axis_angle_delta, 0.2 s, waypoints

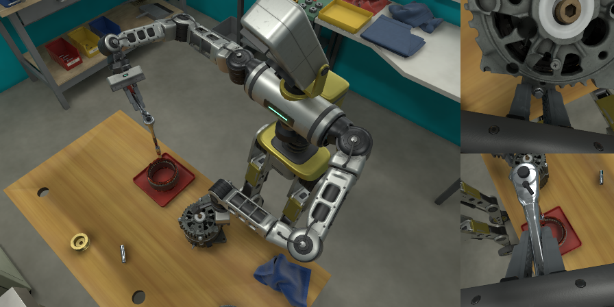R 368 -387 378, 11 64 -76, 99 -17 -1, 13. L 355 14 101, -1 0 -100, -63 -77 1, 14. Base. Camera 656 381 1176, -39 -43 -82, -74 68 0

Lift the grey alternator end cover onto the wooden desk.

right position: -0.1 0.0 0.2; rotation: 0.78 -0.62 0.00 0.2; gripper: 0.0
left position: 0.0 0.0 0.5; rotation: -0.28 -0.96 0.09 1.4; gripper: 0.0
base: 0.0 0.0 0.0
